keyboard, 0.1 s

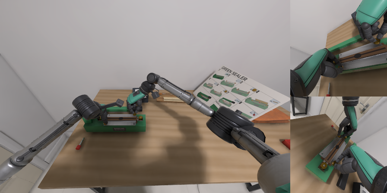R -49 407 398, 0 100 0, -98 0 -19, 0, tips 15 38 125, 16 57 126, 6 44 75, -10 40 66, -21 39 59. L -194 408 329, 2 100 1, 33 0 -94, 0, tips 17 -38 124, 16 -57 126, 7 -44 74, -10 -40 66, -22 -39 59. Base. Head -12 29. Camera 496, 2 60 80, 100 -3 0

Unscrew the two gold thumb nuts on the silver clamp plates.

R> a1 s1 q3 L> a1 q3
